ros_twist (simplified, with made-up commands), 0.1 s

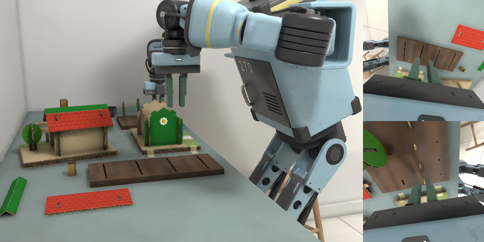R 384 -253 43, 0 0 -100, -100 0 0, 14. L 456 273 185, -1 0 -100, 100 1 -1, 20. Base. Camera 695 1144 361, -27 -93 -24, -96 28 1

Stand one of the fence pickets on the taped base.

right_twist: {linear: {x: -0.008, y: -0.008, z: -0.018}, angular: {x: 0.00, y: 0.00, z: 0.00}}
right_gripper: {position: 0.014}
left_twist: {linear: {x: 0.000, y: 0.000, z: 0.000}, angular: {x: 0.00, y: 0.00, z: 0.00}}
left_gripper: {position: 0.020}
cmd_vel: {linear: {x: 0.000, y: 0.000}, angular: {z: 0.00}}
